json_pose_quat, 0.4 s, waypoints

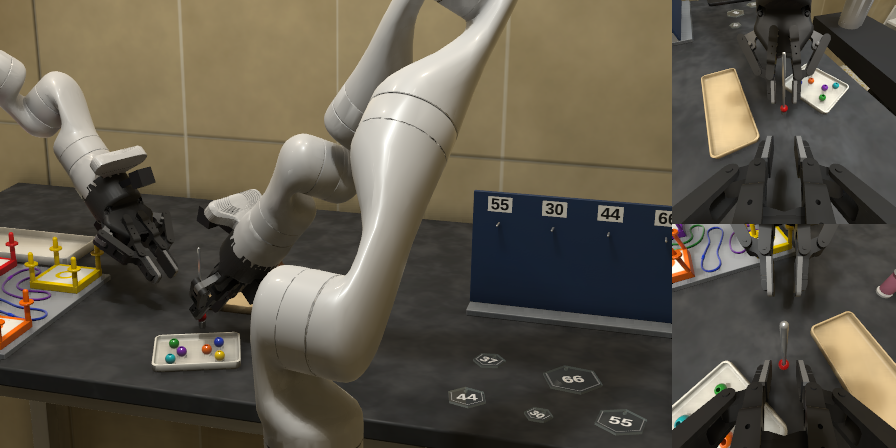R 489 3 825, 23 63 -74, 94 -34 0, 28. L 528 110 852, -27 -72 -64, -94 34 0, 24. Camera -781 -686 1429, 88 35 -32, 37 -93 0
{"right": {"position": [0.489, 0.003, 0.825], "rotation": [0.206, -0.765, -0.536, -0.292], "gripper": 0.028}, "left": {"position": [0.528, 0.110, 0.852], "rotation": [0.347, 0.520, -0.743, 0.241], "gripper": 0.024}}

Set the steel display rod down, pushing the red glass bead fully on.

{"right": {"position": [0.472, -0.045, 0.864]}}
